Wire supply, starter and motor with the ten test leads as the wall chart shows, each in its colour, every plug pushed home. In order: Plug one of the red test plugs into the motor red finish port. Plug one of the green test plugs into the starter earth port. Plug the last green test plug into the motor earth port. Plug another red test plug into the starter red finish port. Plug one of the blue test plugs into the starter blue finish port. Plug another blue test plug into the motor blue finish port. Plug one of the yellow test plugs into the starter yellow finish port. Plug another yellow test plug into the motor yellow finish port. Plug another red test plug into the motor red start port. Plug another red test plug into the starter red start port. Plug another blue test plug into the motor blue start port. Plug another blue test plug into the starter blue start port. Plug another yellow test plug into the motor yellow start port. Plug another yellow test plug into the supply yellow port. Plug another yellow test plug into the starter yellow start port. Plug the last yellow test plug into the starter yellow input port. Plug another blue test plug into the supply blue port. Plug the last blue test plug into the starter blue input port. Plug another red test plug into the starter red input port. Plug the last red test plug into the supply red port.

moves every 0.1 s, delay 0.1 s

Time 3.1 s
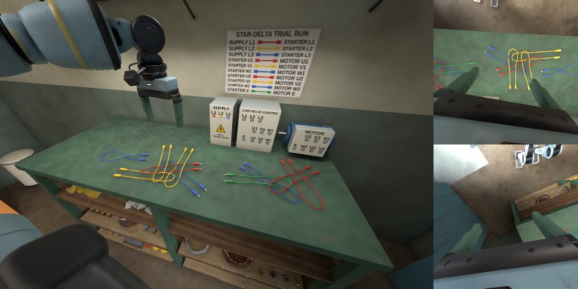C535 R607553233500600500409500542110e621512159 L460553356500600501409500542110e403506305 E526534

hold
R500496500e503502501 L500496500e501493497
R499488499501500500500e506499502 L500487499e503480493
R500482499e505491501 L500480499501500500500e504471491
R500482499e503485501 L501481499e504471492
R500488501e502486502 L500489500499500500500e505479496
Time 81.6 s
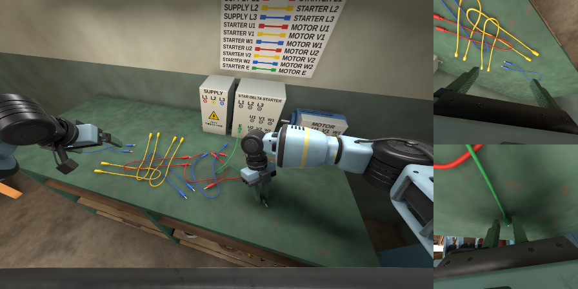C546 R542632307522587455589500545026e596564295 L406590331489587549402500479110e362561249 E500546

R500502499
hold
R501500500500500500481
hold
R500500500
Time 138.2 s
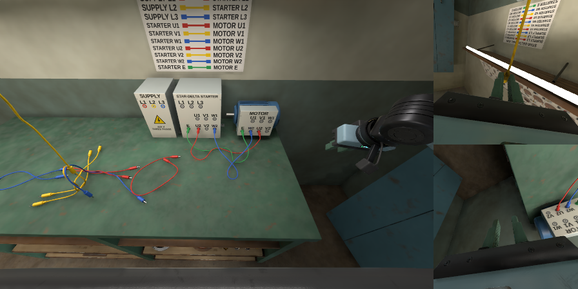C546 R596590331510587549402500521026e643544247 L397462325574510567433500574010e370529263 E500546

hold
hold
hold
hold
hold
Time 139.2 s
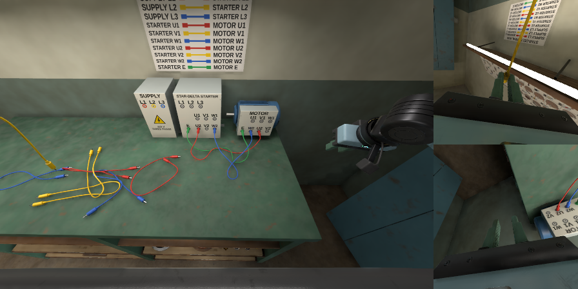C546 R596590331510587549402500521026e643544247 L397461325574509567433500574010e370529263 E500546

L500499500
hold
hold
hold
hold
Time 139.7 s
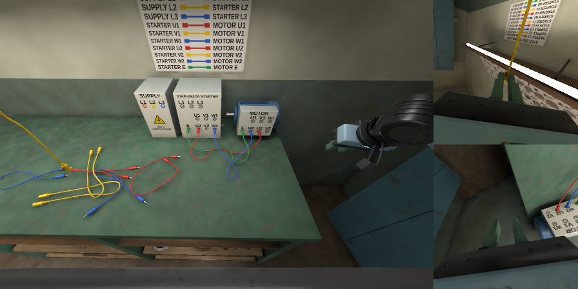C546 R596590331510587549402500521026e643544247 L397461325574509567433500574010e370528264 E500546

hold
hold
hold
hold
hold
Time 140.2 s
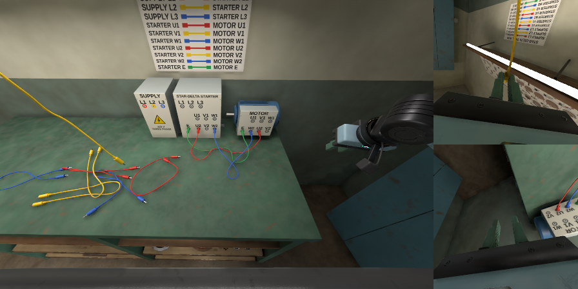C546 R596590331510587549402500521026e643544247 L397461325574509567433500574010e370528264 E500546

hold
hold
hold
hold
hold
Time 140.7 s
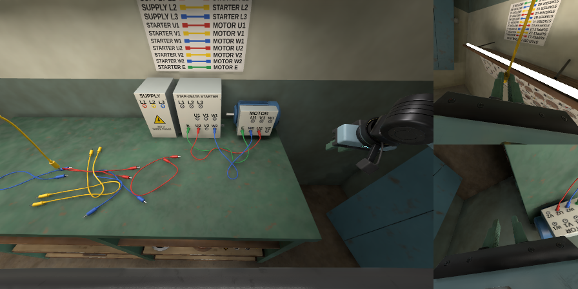C546 R596590331510587549402500521026e643544247 L397461325574509567433500574010e370528264 E500546

hold
hold
hold
hold
hold
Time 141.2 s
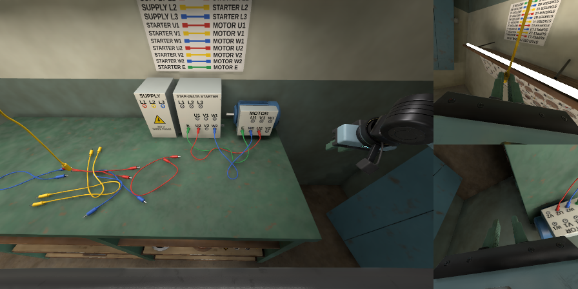C546 R596590331510587549402500521026e643544247 L397461325574509567433500574010e370528264 E500546

hold
hold
hold
hold
hold
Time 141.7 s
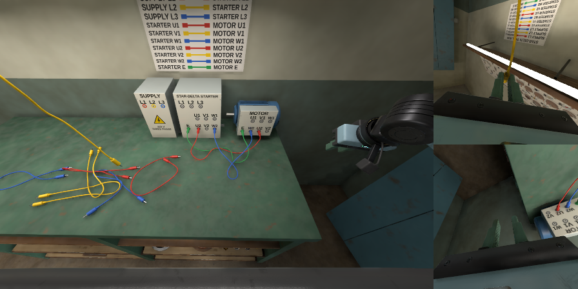C546 R596590331510587549402500521026e643544247 L397461325574509567433500574010e370528264 E500546

hold
hold
hold
hold
hold
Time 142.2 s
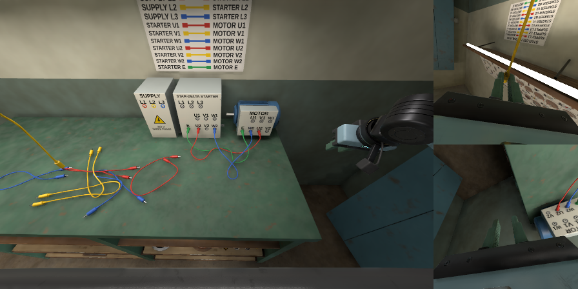C546 R596590331510587549402500521026e643544247 L397461325574509567433500574010e370528264 E500546

hold
hold
hold
hold
hold
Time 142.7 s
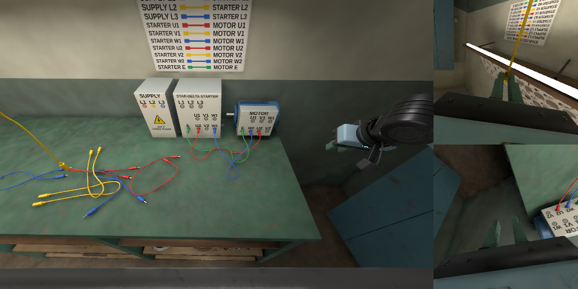C546 R596590331510587549402500521026e643544247 L397461325574509567433500574010e370528264 E500546

hold
hold
hold
hold
hold
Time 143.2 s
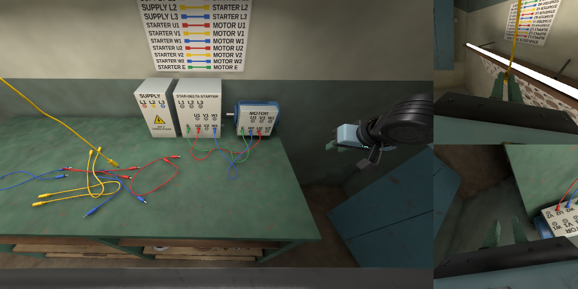C546 R596590331510587549402500521026e643544247 L397461325574509567433500574010e370528264 E500546

hold
hold
hold
hold
hold
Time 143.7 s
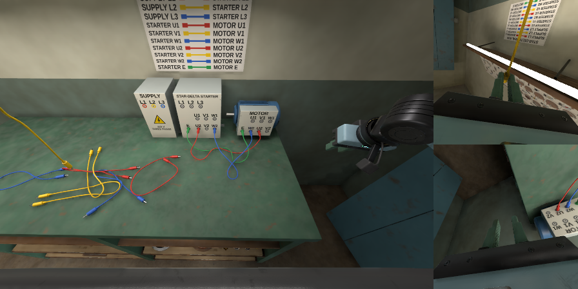C546 R596590331510587549402500521026e643544247 L397461325574509567433500574010e370528264 E500546

L505501499500501500500
L513501498500502500500
L525501496500503500500
L537502494500503500500
L546503493500504500500
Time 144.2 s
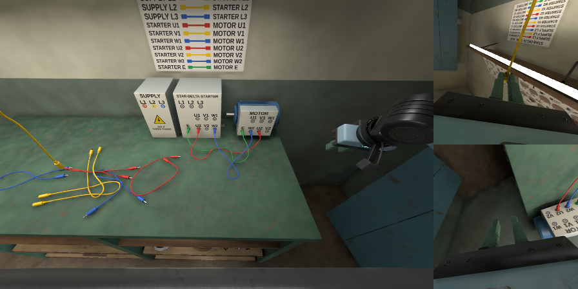C546 R596590331510587549402500521026e643544247 L407462324576509565435500576010e371531265 E500546

L552503491500505500500
L554503491500506500500
L553503491500506500500e507501510
L554503491500506500500
L554502491500505500500
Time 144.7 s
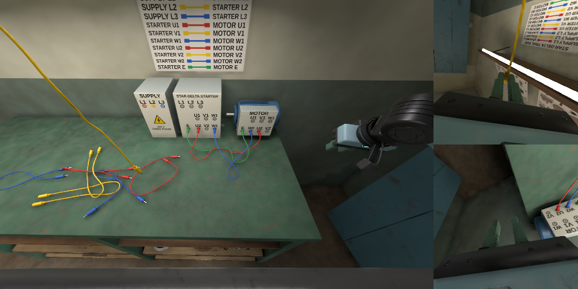C546 R596590331510587549402500521026e643544247 L433463319581509558442500582010e374532269 E500546

L554502491500505500500
L553503491500505500500
L553503491500506500500
L552502491500506499500
L552503491500505499500e520491515
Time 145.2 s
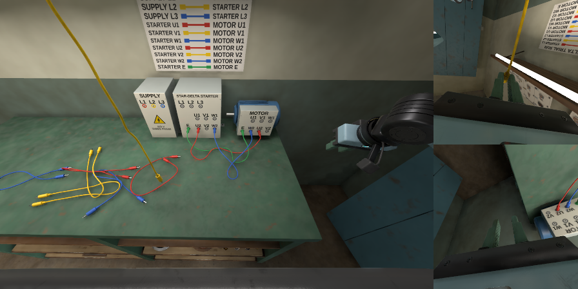C546 R596590331510587549402500521026e643544247 L465464314587509548451501587010e385529280 E500546

L552503491501505500500e520491514
L551507491500505500500
L547514493499505501500
L533528495499503502500
L518542497499502503500
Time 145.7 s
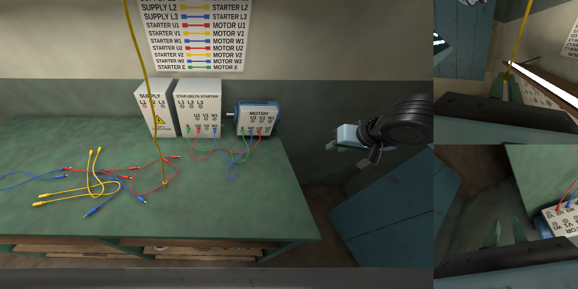C546 R596590331510587549402500521026e643544247 L491472310590511541458500591010e394528287 E500546

L505548500499500503500
L500550504498499504500
L498549513497496506500
L497545522496492508500e490512494
L496539531495488509500e494503496
